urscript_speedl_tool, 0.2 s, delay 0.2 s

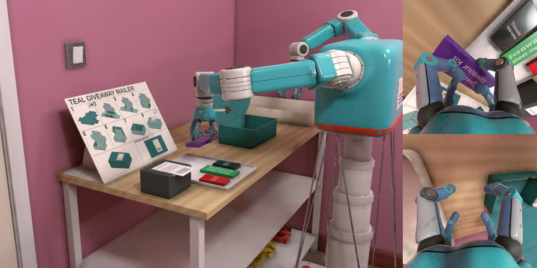R 400 372 1977, -19 96 -20, -96 -23 -18, 70, tips 0 -41 123, 41 0 123, 0 42 123, -41 0 123. L 10 451 1536, -1 100 -1, 86 0 -52, 52, tips 0 23 121, 19 0 91, 0 -43 128, -20 0 91. Base. Camera 535, 0 27 96, 100 0 0

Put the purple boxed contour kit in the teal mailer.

speedl(in_tool([0.000, 0.000, 0.000, 0.00, 0.00, 0.00]), a=5) # right
rq_move(113) # right
set_thumb([0.000, 0.000, 0.000]) # right
set_index([0.000, 0.000, 0.000]) # right
set_middle([0.000, 0.000, 0.000]) # right
set_ring([0.000, 0.000, 0.000]) # right
speedl(in_tool([0.207, 0.046, -0.055, -0.03, 0.01, 0.04]), a=5) # left
rq_move(179) # left
set_thumb([0.000, 0.000, 0.000]) # left
set_index([0.000, 0.000, 0.000]) # left
set_middle([0.000, 0.000, 0.000]) # left
set_ring([0.000, 0.000, 0.000]) # left
set_base([0.000, 0.000, 0.00])
